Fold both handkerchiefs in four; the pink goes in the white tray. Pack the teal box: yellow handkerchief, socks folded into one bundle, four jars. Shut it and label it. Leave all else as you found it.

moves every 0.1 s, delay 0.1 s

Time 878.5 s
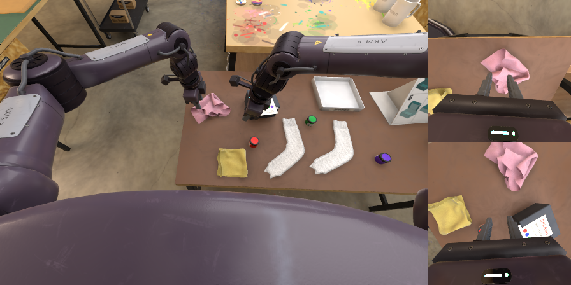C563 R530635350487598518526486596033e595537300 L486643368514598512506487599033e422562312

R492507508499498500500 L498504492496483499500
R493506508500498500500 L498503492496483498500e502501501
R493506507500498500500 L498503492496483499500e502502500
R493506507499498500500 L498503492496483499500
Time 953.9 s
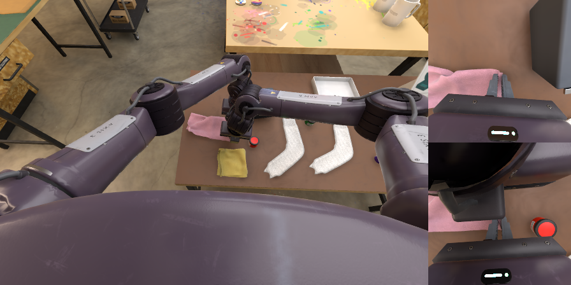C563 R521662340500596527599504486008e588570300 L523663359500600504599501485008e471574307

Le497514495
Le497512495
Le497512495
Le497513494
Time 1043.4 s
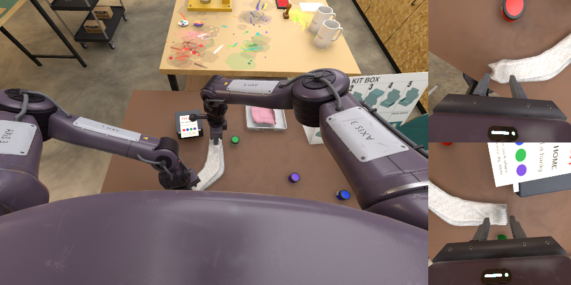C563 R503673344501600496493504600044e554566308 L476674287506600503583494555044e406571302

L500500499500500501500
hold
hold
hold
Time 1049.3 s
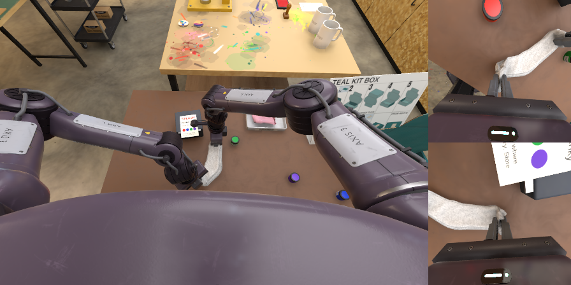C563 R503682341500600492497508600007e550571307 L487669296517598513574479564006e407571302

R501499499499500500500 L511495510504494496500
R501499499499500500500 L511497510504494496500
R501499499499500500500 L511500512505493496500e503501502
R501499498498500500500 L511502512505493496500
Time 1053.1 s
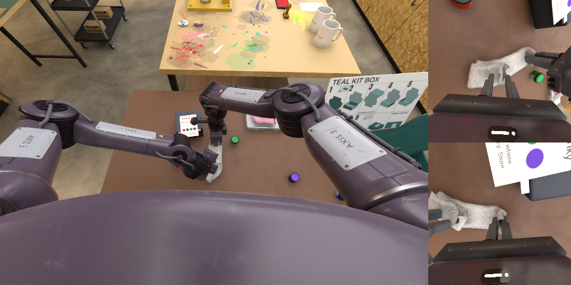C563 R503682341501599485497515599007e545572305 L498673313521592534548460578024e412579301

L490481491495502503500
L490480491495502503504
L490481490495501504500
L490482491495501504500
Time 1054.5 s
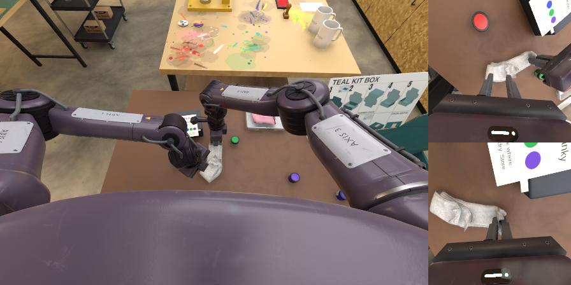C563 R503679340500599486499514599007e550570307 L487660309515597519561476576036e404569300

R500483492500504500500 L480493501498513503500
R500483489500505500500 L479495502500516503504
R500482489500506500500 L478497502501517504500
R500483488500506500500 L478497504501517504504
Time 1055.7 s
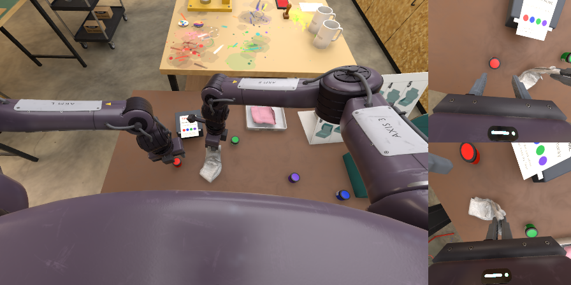C563 R501662325497599488523512597007e566564309 L463657315506599513597491521056e392559293

R497499486501505500500 L495501502502508505500
R498499487502505500500 L495501502502508504503
R498502488502504499500 L497501501501508502500
R497505488502504499500 L499501500501507501500
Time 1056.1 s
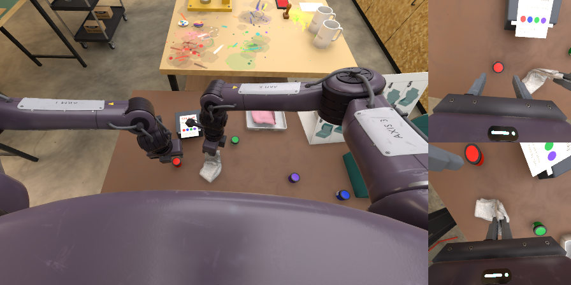C563 R499663320497600491530510595007e567566308 L460658316502599515600497508059e392558294

R496506488503504499500 L499501500501506501500
R497506488503504499500 L499501500501505501500
R498506489503504499500 L500501500501505501500
R498506489503503499500 L500501500501506501500
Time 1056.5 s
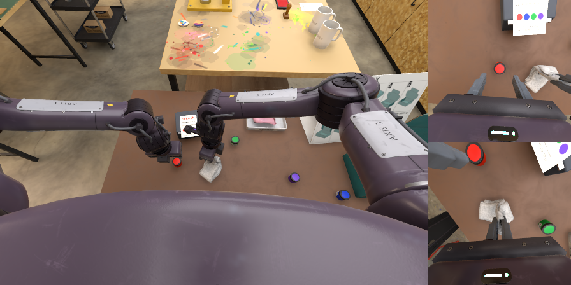C563 R498665315498600495536506593007e566568307 L460659316502599516600498499059e392558294

R498507490503502499500 L500501499501504501500
R498508492503502499500 L500501499
R498508494503502499500 L501501499
R498508494503502499500 L501501499
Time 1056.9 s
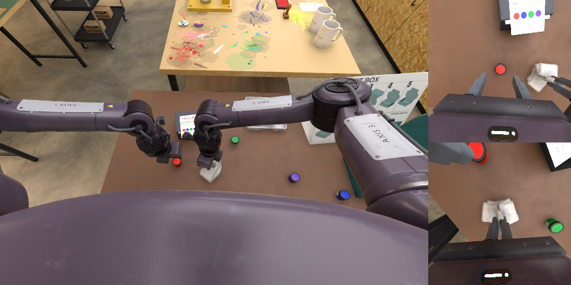C563 R496669312500600499539501592007e564571307 L459659317502598517600499494059e392559294

R499509493503502499500 L501501499
R499509493502502499500
R499508494502502499500 L501500499
R499507494503501499500 L501501499
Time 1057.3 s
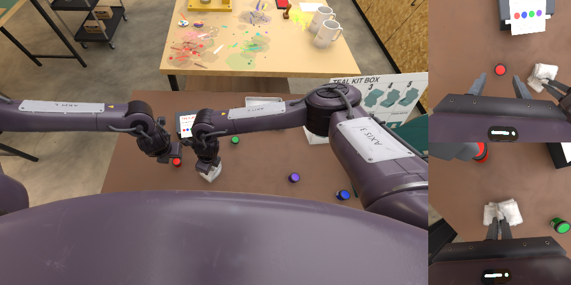C563 R495673309502600503542497591007e561574306 L460660317502598517600499494059e392559294

R499505496
hold
hold
hold
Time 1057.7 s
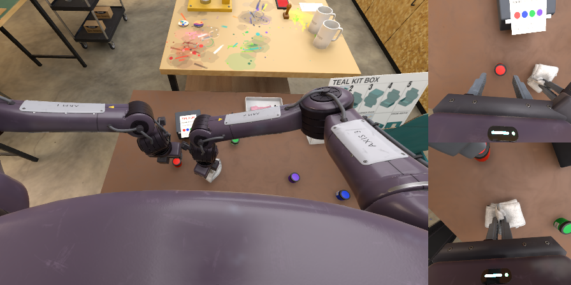C563 R495675308502600505542494591007e560575306 L460661317502599517600499494059e392559294

hold
hold
hold
R501500500500501500500
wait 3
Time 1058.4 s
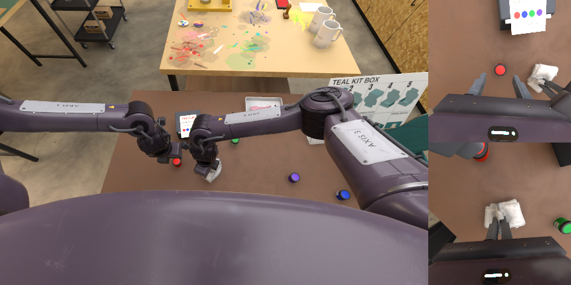C563 R495675308503600505543494590007e560575306 L460661317502599517600499494059e392559294

R501500498505500498500
R500501498510500496500e485498501
R500502497512500495500
R500502497512500494500
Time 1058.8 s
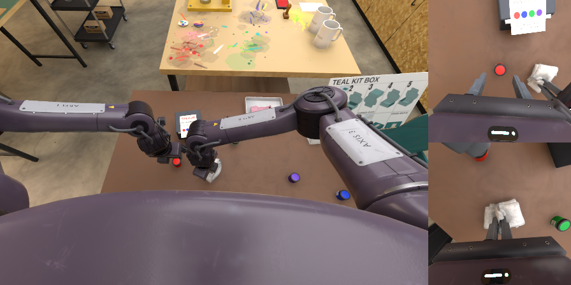C563 R495676308508598517542482589007e555575306 L460660317502599517600499494059e392559294

R500502497512500494500
R501502498511500495513
R501501498507500497500
hold
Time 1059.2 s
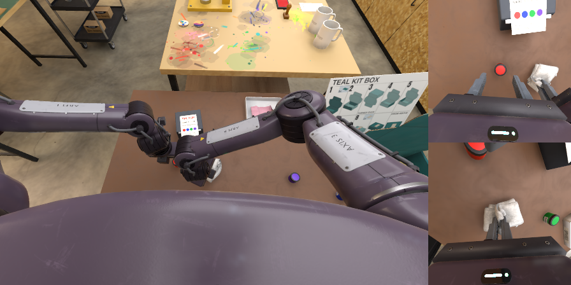C563 R495677308515594531540466585007e547577304 L460660317502598517600499494059e393559294

hold
hold
hold
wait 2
R500496496
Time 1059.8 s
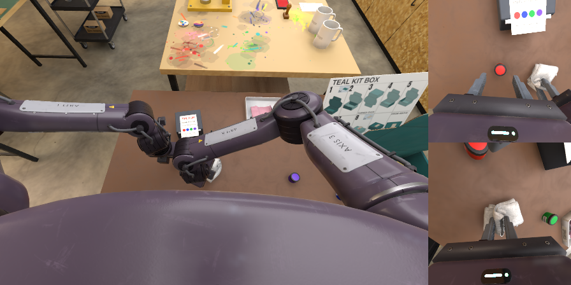C563 R495677307515594531540466585020e547577304 L460660317502599517600499494059e392559294

R499493494500500500503
R498492493e494495501
R498492493500499500512e494491503
R499490495497494501500e503488505
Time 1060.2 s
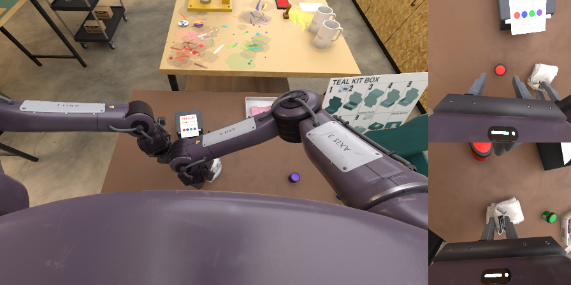C563 R494674305514594531540466585032e545575305 L460660317502599517600499494059e392559294

R500487498494490502509e513482509
R502486500492488502500e516481509
R503487501492487502510
R502487500492488502500
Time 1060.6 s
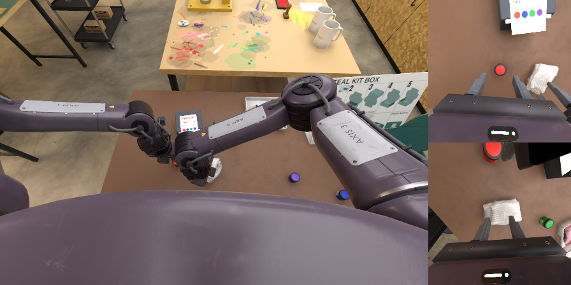C563 R494668305507597523525476594051e552567308 L460660317502599517600499494059e392559294

R502486500492488502509
R502486500492488502500
R502487500493488502500
R501492500496493501500
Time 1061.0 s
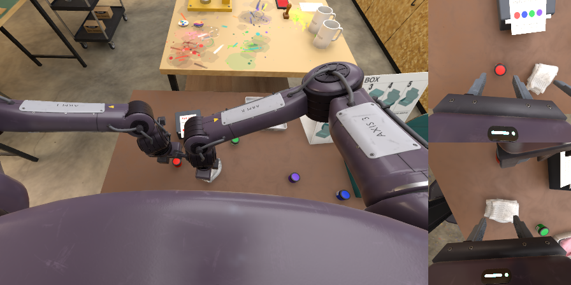C563 R494662305501599512507488599060e559562310 L460660317502598517600499494059e392559294

hold
R500500499500500500500
hold
R502499499500499500507 L501500499
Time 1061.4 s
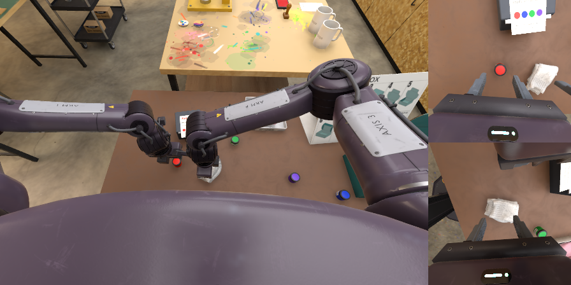C563 R494662306501599511506489599060e559562310 L460660317502599517600499494059e392559294

R504499500499494500500 L502506499501500500500e503500503
R506500501498488500513 L502512500503500500497
R507500502498485500500 L502513501504500500500
R506499502498485500511 L502514501503500500500
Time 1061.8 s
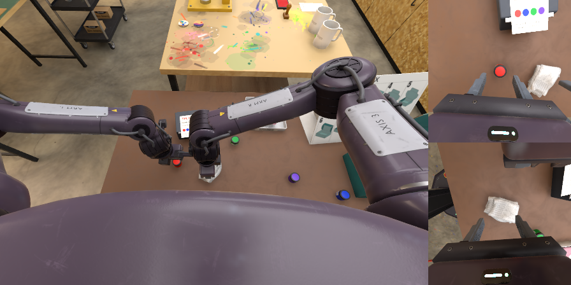C563 R496662306499600509490491599073e562560310 L460665317502598520600500494056e393561294

R506499502498485500500 L502514501503500500500
R506500502498485500505 L501514500503500500500
R505500501498486499500e501493501 L501514501
R504500500498488499505e499494501 L501514501502500500497
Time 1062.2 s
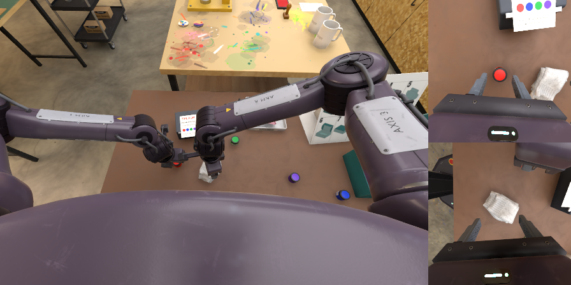C563 R498662307499600505468495595085e564558310 L460672318502597523600500494056e394564294

R504500500498489499500e500495501 L501514502
R504500501498489499506e501495501 L501514501
R504500501498489499500 L501514501501500500500
R504500500498490499500 L501513501
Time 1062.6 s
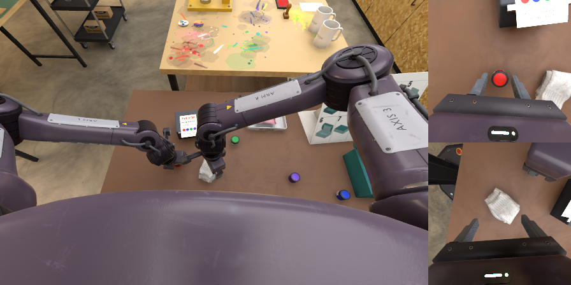C563 R499662308500600502452499588096e563556310 L460678319501597525600500494053e396567295

R502500499499494500500 L501508500
hold
hold
R501499499500500500500 L501499499500500500460
L500499499500500500460
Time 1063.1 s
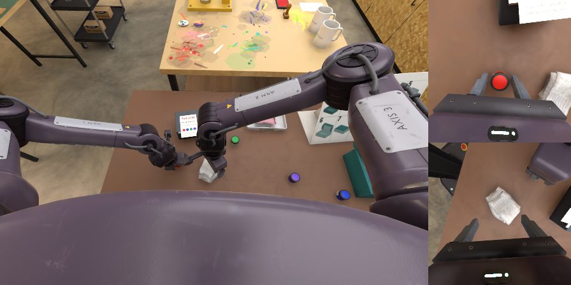C563 R500662308500600500448500585096e563555310 L460680319502597525600500494053e397568295

R501499499 L500499499501500500460
L501499499
L501499499500500500500
L501499499500500500460
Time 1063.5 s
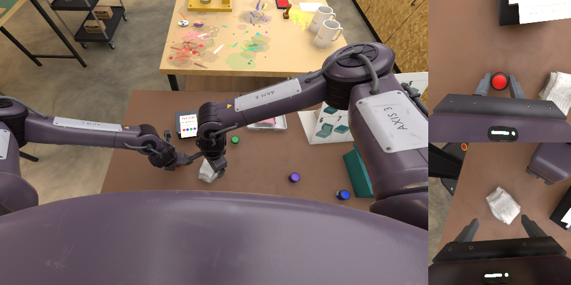C563 R500662308500600500448500585096e563555310 L460680319502597526600500494039e396568295

L500499499500500500500
hold
L501499499
hold
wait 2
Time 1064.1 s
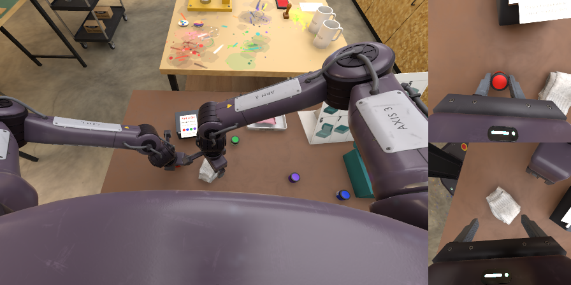C563 R500662308500600500448500585096e563555310 L460680319502597526600500494039e396568295

hold
R501500499500495500500 L501493499
R501501500500491500504 L501487499
R501500500500490500500 L500485500
R501500500500490500505 L500484499
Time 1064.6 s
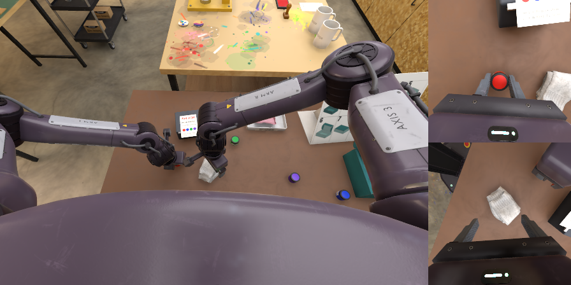C563 R500663308500600500439500579100e563554311 L460676319502597526600500494039e395566294

R501501501500488500500 L495478495
R500502502500487500500 L489472492
R499502501500487500500 L486469490e483481487
R499501501500486500500 L486469490
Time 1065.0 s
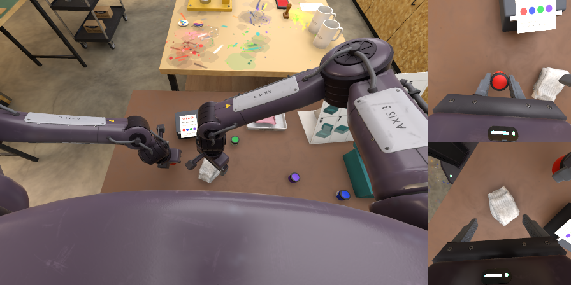C563 R500663309500600500425500566101e561553311 L456665317502597526600499494039e389560289

R500501501500486501500 L486470490
R501502501500487501503 L486471490
R501505501501489500500e494498500 L488479490
R499507501501490500500e491500500 L489487489
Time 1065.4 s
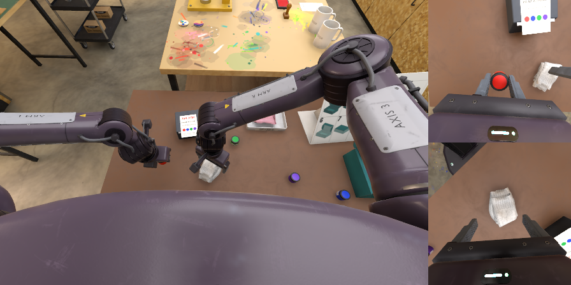C563 R499665310500600500413500550101e560553311 L450654313502597526600499494039e381554281

R499509501500491500500e493502500 L489491488
R500508500500492500500 L490492489
R501504500500495500500 L494494493
R501501499
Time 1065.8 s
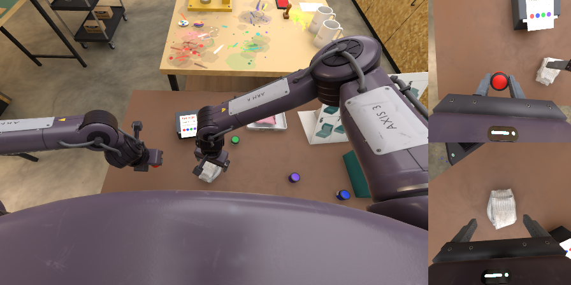C563 R499668311500600500408500540104e558553311 L446650309502597526600499494039e378552274

hold
hold
hold
hold
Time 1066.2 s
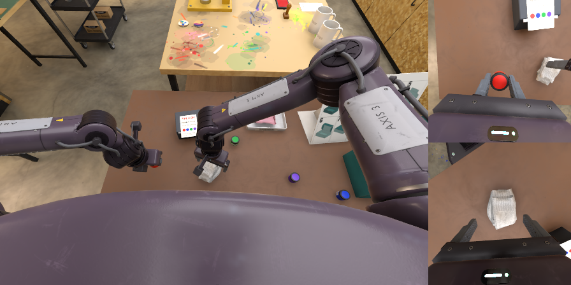C563 R499669311500600500408500540104e558553311 L446650309502597526600500494039e378552274

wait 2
R500510499
R499521499
R499524499e496521497
R501521500e501523496
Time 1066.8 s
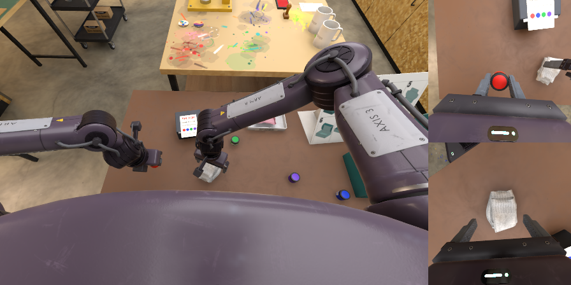C563 R498674311500600500408500540104e556559310 L446650309502597526600500494039e377552274

R501517499501499500500
R501513499
R501509499500499501500
R501506499500499501500e502509498
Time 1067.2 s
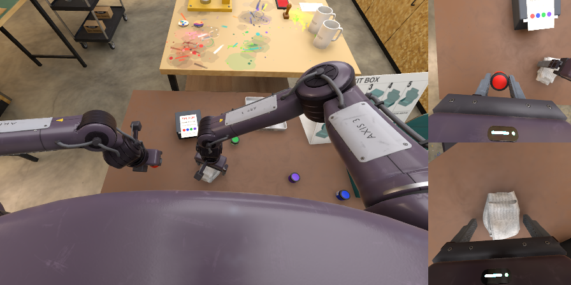C563 R498682311500600500408500539104e555565309 L446650309502597526600500494039e377552274

R501504499500499500500e504511497
R501502499500499500492e503508498
Re501505499
R500500499500501500484
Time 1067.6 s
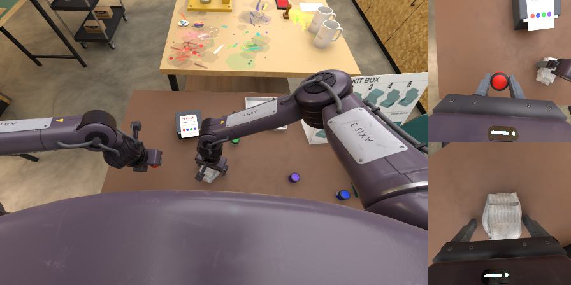C563 R499683311500600500407500537104e557568308 L446650309502597526600500494039e377552274

hold
R501499499500501500489
R501499499
R501499499500501500492
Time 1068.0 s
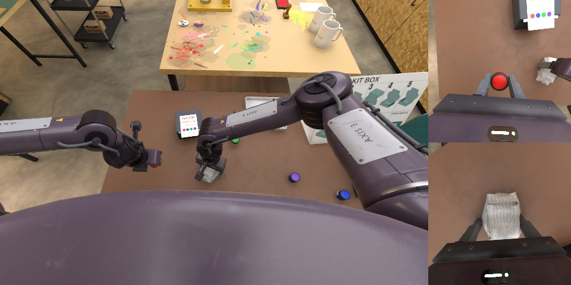C563 R498683311500600500408500539080e557568308 L446650309502597526600500494039e378552274

hold
R501500499500501500492
hold
R501499499501500500492
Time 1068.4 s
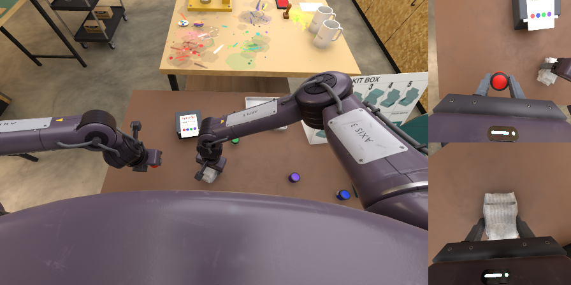C563 R498683311500600500408500540064e557568308 L446650309502597526600500494039e377552274

hold
R501499499500501500492
hold
R501500499500501501494
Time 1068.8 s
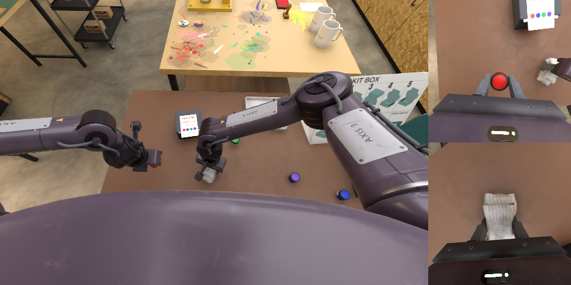C563 R498683311500600500409500540048e557568308 L446650309502597526600500494039e377552274

hold
R500499499500501500500
hold
hold
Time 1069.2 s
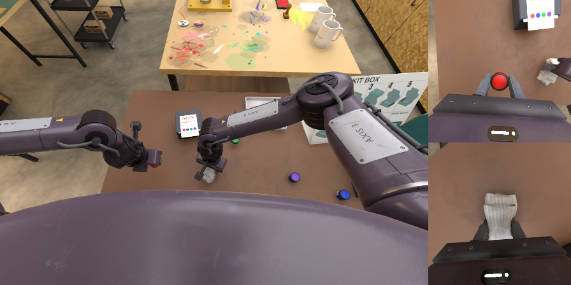C563 R498683311500600500409500542042e557568308 L446650309502597526600500494039e377552274

R501500499
hold
R501499499500500500495
R501499499
R501499499500499500490
hold
